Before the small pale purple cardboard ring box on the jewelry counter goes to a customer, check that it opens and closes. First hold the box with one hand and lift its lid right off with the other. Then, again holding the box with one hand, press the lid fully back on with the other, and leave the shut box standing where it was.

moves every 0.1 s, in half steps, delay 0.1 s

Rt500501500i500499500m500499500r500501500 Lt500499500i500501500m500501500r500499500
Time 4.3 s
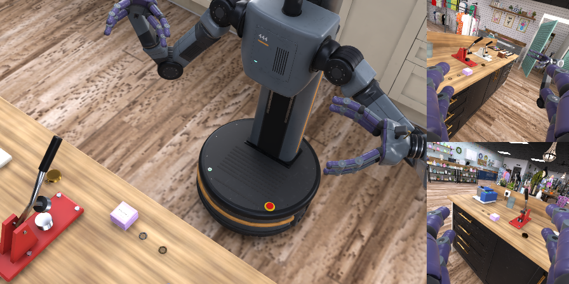C550 R459740558504507400403475494151t522413676i522587676m478587676r478413676e481838634 L591728452402507519516471594151t522588676i522412676m478412676r478588676e687801506

R501500489502502499500t500502501i500497501m500497501r500503501 L488502501499498496500t500498501i500504501m500504501r500496501
R502498473505504496500t500508503i500488504m500488504r500512504 L468508505498496491500t500492503i500512504m500512504r500488504
R504498456511508494500t500503500i500499500m500499500r500501500 L446514509494496487500t500497500i500501500m500501500r500499500
R506498439515512493500t500507502i500489503m500489503r500511503 L427518511494494482500t500492502i500512503m500512503r500488503
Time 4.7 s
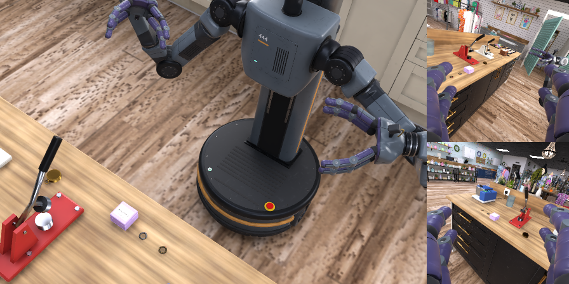C550 R460740553502510401403477496145t522417678i522581678m478581678r478419678e480837635 L587730453402512517513471595145t522583678i522419678m478419678r478581678e687800506

R506496427517514492500t500499498i500502498m500502498r500498498 L416524513492492481500t500501498i500498498m500498498r500502498
R507498418517514489500t500501499i500500498m500500498r500500498e443444499 L407530515492492483500t500499499i500500498m500500498r500500498
R506498414517516489500t500500498i500502497m500502497r500498497e441436490 L402536514493492488500t500500498i500498497m500498497r500502497
R506498411518516491500t500504499i500499498m500499498r500501498e438424486 L400538513495492497500t500496500i500501499m500501499r500499499e512450496
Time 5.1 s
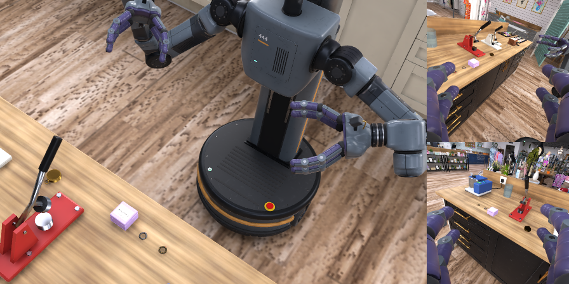C550 R461740539494522403401484502141t522419677i522579678m478579678r478421678e468826636 L570735455404525512505475597141t522581677i522421677m478421677r478579677e690789503

R507500413518516491500t500504499i500497499m500497499r500503499e442420475 L402540514497492505500t500495500i500504500m500504500r500496500
R507500415517516489500t500505500i500495500m500495500r500505500e451424460 L404542514500492510500t500495500i500505500m500505500r500495500
R505500417517514489500i500495500m500495500r500505500e461430444 L409544514504490518500
R505502417515514490500t500503500i500494500m500494500r500506500e473438427 L411548510506488523500i500504500m500504500r500496500e476542489
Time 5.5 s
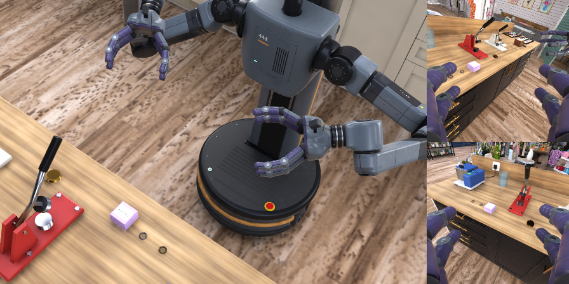C550 R462740520485536408401490513134t522424676i522577676m478577676r478423676e455808630 L548744458403525506500477597133t522576676i522423676m478423676r478577676e692778502

R506504414515514490500t500507500i500495500m500495500r500505500e484446416 L408550509508488527500t500493500i500504500m500504500r500496500e455582479
R506506411518514491500t500502500i500495500m500495500r500505500e494448408 L406550510510486528500t500498500i500504500m500504500r500496500
R505508409518516491500t500507500i500494500m500494500r500506500e502450406 L405554512510482528500t500492500i500504500m500504500r500496500
R506508411517516489500t500501500i500495500m500495500e511452407 L407556515510480525500t500499500i500504500m500504500r500496500
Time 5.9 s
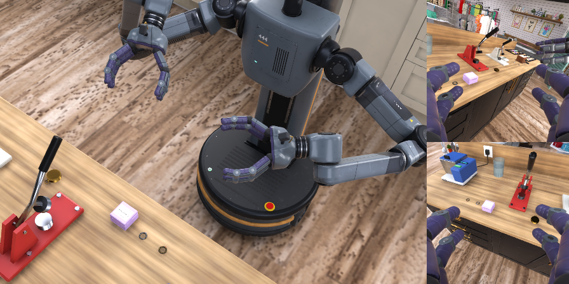C550 R463742501478550416403495522122t522430676i522571676m478571676r478429676e451795612 L528755459400507498496471596122t522570676i522429676m478429676r478571676e684790498

R506508427515512490500t500508500i500494500m500494500r500506500e514462425 L423548512508480519500t500492500i500505500m500505500r500495500
R504506456509506495500t500500501i500495501m500495501r500506501 L453528509503486510500t500500499i500505500m500505500
R502502480503504498500t500509501i500483501m500483501r500517501 L479514506500492503500t500499500i500505500m500505500r500495500
R501500489502504499500t500501500i500498500m500498500r500502500 L487508506500494500500t500500499i500504500m500504500r500496500e495488491
